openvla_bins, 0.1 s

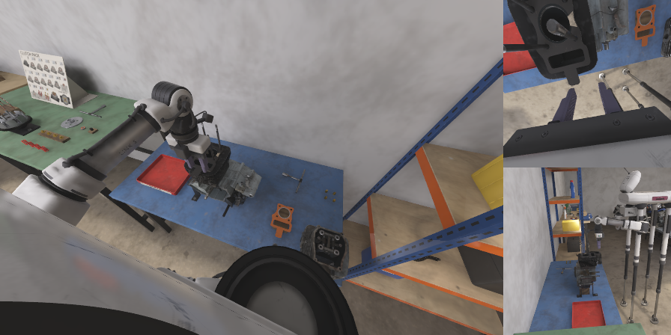R -172 -5 541, 0 65 76, 94 26 -23, 42. Base. Head 21 50. Camera 793, 0 -64 -77

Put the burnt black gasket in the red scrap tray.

121 130 135 128 128 128 97 128 128 128 128 128
